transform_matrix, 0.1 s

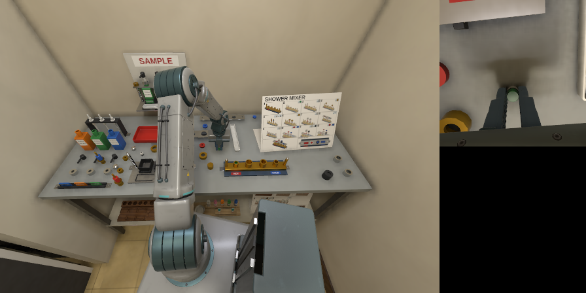R 79 -529 20, 0 0 -100, -97 -24 0, 15. Base. Head -77 49. Camera -59 74 736, 14 -64 -75, -98 -22 0
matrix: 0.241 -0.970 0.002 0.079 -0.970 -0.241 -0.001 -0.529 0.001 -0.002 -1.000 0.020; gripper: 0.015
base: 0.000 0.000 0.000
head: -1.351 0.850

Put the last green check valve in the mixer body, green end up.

matrix: 0.241 -0.970 0.001 0.079 -0.970 -0.241 -0.002 -0.529 0.002 -0.001 -1.000 0.030; gripper: 0.000
